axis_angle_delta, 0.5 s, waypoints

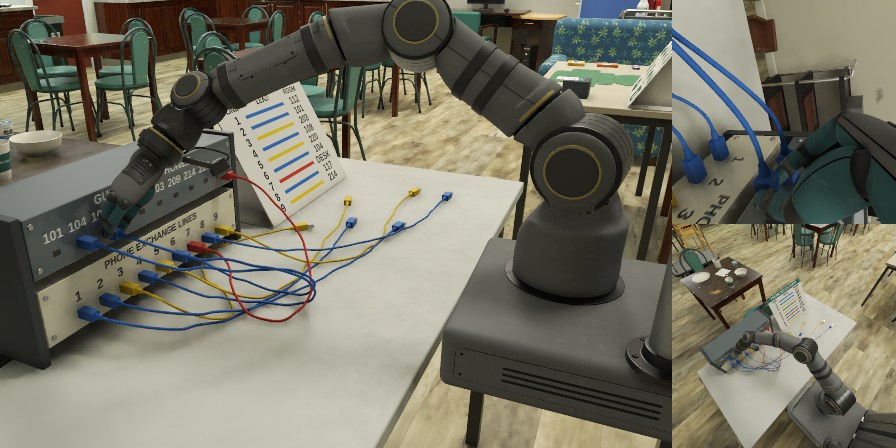R 643 190 978, 53 5 -84, -9 100 0, 3, tips 15 29 104, 13 50 105, 6 38 53. Base. Camera 48 768 1312, 37 -84 -39, -91 -40 0

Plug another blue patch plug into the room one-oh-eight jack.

position: 0.7 -0.2 -0.1; rotation: 0.08 -0.69 -0.72 0.2; gripper: 0.0; thumb: 0.1 2.7 -1.3; index: 0.7 -3.0 -1.6; middle: 0.0 0.0 0.0
base: 0.0 0.0 0.0
